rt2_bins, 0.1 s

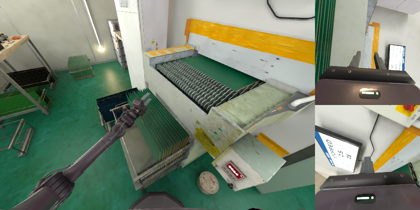R 500 -603 1317, 82 -57 5, -21 -38 -90, 0. L 674 39 866, 82 -56 13, -7 13 99, 40. Base. Head -2 44. Camera 136 -4 1320, 71 -2 -70, -3 -100 0

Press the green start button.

0 118 107 131 137 121 118 255 135 117 129 132 130 128 161 128 128 128 128 128
